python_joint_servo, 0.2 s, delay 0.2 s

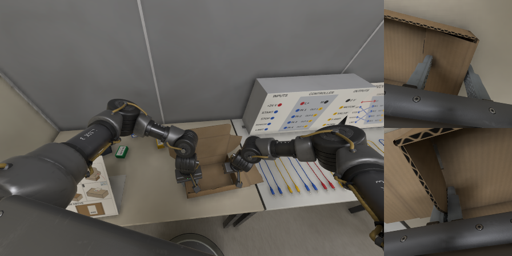R joints 75 11 -124 83 -41 -22 -43, 525 -97 797, 24 10 -97, -40 92 0, 3. L joints 71 15 -109 103 -67 -25 20, 397 91 839, 2 -5 -100, -41 91 -5, 52. Torso joints 849. Base. Camera 124 15 1544, 65 16 -74, 23 -97 0
right.servo_j([1.310, 0.189, -2.171, 1.449, -0.722, -0.376, -0.751])
right.gripper.move(0.003)
left.servo_j([1.233, 0.256, -1.910, 1.802, -1.168, -0.432, 0.354])
left.gripper.move(0.052)
torso.move(0.849)
base.move(0.000, 0.000, 0.000)

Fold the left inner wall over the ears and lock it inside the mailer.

right.servo_j([1.296, 0.186, -2.177, 1.427, -0.707, -0.369, -0.767])
right.gripper.move(0.000)
left.servo_j([1.202, 0.232, -1.938, 1.728, -1.177, -0.418, 0.324])
left.gripper.move(0.032)
